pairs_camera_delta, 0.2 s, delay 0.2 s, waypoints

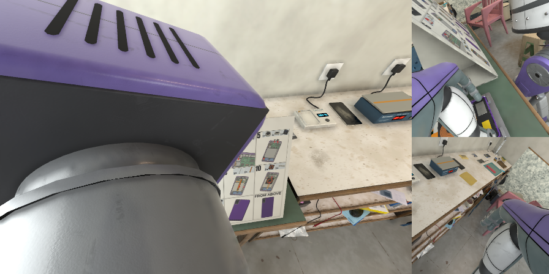R 291 73 110, 0 65 76, 94 -26 22, 96, tips 15 -12 123, 21 106 124, 4 106 125, -13 107 122. L -283 219 460, 4 83 56, -99 10 -8, 33, tips 15 -13 124, 15 -80 125, 6 -44 74, -10 -40 66. Base. Head 70 50. Camera 1385, 0 -65 -76

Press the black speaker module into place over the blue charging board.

R: position x=+0 y=+0 z=+1 rotation rx=+0.1 ry=+0.0 rz=+0.0 | L: position x=+0 y=-2 z=-2 rotation rx=+0.0 ry=-0.3 rz=-0.2 grip=+15 thumb thumb_x=+0 thumb_y=+9 thumb_z=+0 index index_x=+0 index_y=-7 index_z=-1 middle middle_x=+0 middle_y=+0 middle_z=+0 ring ring_x=+0 ring_y=+0 ring_z=+0 | base forward=+0 left=+0 turn_left=+0.0 | head pan=-0.6 tilt=-0.1
